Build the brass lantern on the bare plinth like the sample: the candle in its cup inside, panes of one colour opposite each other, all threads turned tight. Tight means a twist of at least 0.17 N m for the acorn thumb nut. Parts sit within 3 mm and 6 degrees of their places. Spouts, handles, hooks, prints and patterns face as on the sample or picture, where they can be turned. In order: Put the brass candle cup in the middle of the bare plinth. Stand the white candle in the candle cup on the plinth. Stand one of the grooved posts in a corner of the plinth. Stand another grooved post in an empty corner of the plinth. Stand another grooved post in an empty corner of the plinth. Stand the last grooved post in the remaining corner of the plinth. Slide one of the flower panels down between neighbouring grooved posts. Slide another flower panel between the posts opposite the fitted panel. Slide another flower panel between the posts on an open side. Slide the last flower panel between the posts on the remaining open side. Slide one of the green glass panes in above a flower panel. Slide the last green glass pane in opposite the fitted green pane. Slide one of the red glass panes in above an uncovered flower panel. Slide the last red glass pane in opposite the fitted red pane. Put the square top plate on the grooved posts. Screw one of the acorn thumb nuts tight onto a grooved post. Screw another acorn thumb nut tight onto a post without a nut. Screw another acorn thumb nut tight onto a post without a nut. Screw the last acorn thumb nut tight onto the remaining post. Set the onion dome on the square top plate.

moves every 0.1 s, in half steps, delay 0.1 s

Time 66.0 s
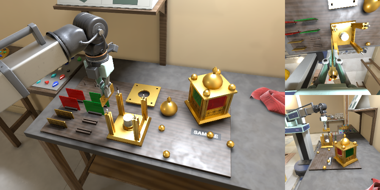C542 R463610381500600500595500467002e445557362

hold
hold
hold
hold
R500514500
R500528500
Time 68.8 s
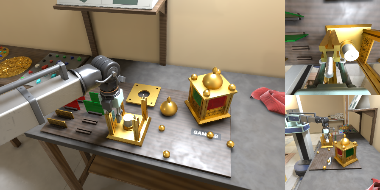C542 R466642381500600500596500472015e449584363

R483404504500510500509
R463414510500524500500
R442444516500542500500
R415482523500564500500
R396508530500582500500
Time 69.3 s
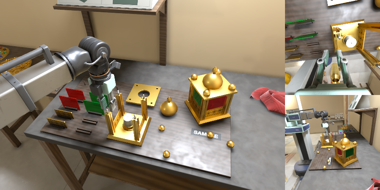C542 R459628383500600500590500457024e444572364

R382526534500594500500
R378534536500600500500
R378538536500602500500
R378540534502602502500
R380540534502602502500
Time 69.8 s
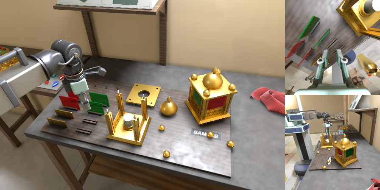C542 R432635391501600500535499406024e419577370

R382538534502598502500
R392534531500588500500
R407530527500572500500
R426524520500548500500
R442518516502528502500
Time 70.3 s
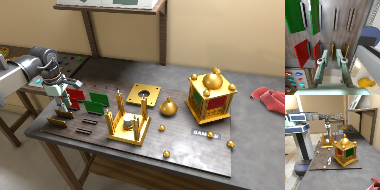C542 R411641397501600500480500402024e403582374

R465512510
hold
R496502502
R498500500500500500500
hold
hold
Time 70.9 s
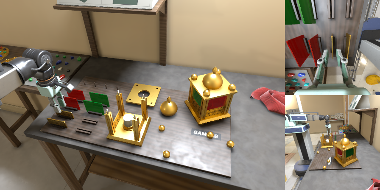C542 R405643398500600500472500404024e396584375

R500512500
R500526500
R500538500
R500538500
R500526500
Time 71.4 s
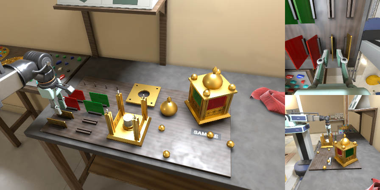C542 R405648398500600500472500404024e396589375

hold
R500504500
R500502500500500500476
hold
hold
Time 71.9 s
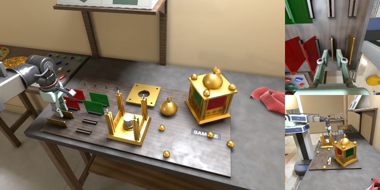C542 R405650398500600500472500404016e397590375

hold
hold
hold
R500482500
R500460500
R506422497
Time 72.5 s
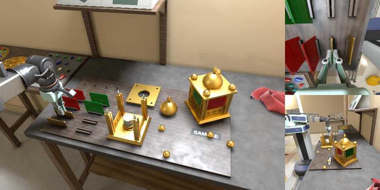C542 R405649399500600500472500404002e397588375

R515390493
R536370484
R559366472
R586378461
R608396451
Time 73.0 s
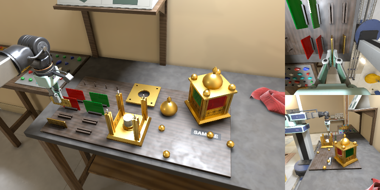C542 R412625396500600500472500404002e404567372

R625422442
R637442438
R643458434
R645466435
R645470435
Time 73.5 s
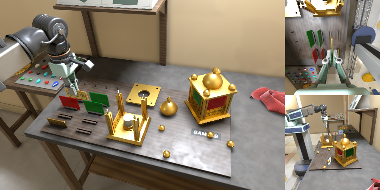C542 R436611385499600501472500404002e422558364

R645472435
R641482434
R629494439
R595512455
R557526474
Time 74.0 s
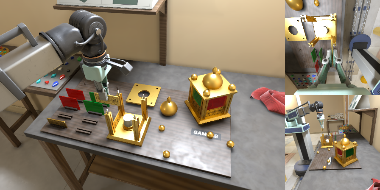C542 R466606371499600500472500404002e448553353

R523526490
hold
R502504500
hold
hold
R500514500
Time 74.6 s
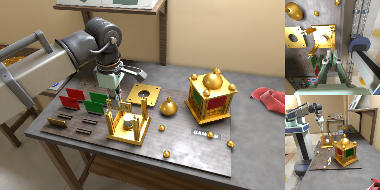C542 R473610367500600500472500404002e454556351

R500528500
R500540500
R500542500
R500544500
R500550500
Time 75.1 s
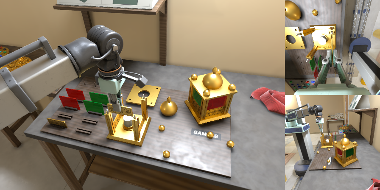C542 R473616367500600500472500404002e454561351

R500572500
R500594500
R500610500
R500610500
R500588500
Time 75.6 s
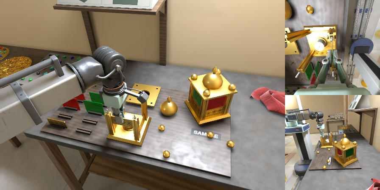C542 R473632367500600500472500404002e454575351

R500562500
R500532500
hold
hold
R500502500
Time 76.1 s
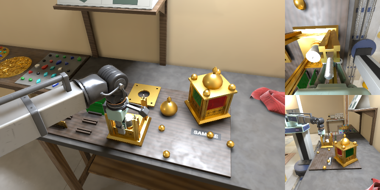C542 R473645367500600500472500404002e454586351

hold
hold
R500502500500500500510
R500502500500500500509
hold
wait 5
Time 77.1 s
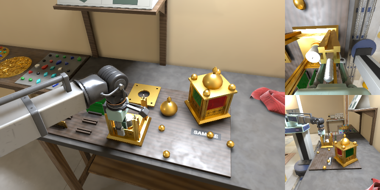C542 R473645367500600500472500404015e454586351

hold
hold
R500486500
R500466500
R500430500
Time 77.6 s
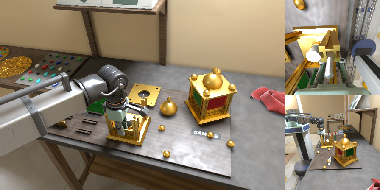C542 R473644367500600500472500404015e454586351

R500400500
R500374500
R498362500500500500509
R484368502
R463390508
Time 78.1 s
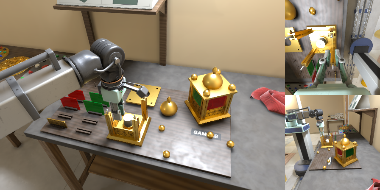C542 R473618368500600500472501404020e454563351

R428440519
R397492528
R376536532
R370558533
R370568533
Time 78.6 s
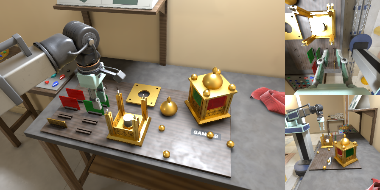C542 R455614372500600500472500404024e441559353

R372570533
R372570533
R372570533
R372570533
R374570533
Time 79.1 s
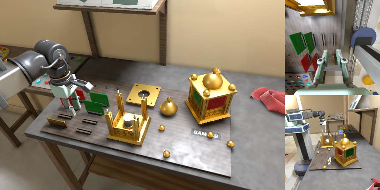C542 R425630380501600500472500404024e412574359

R378566532
R389562527
R411548521
R438534516
R467518509
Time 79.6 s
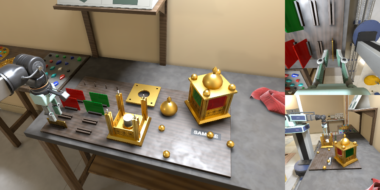C542 R403642385501600500472500404024e394583362

hold
hold
hold
R500514500
R500526500
R500538500
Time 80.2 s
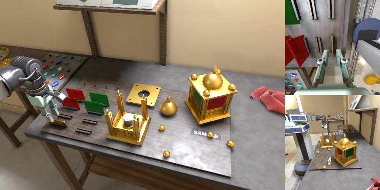C542 R402644386500600500472500404024e393586363

R500538500
R500528500
hold
hold
R500500500500500500476
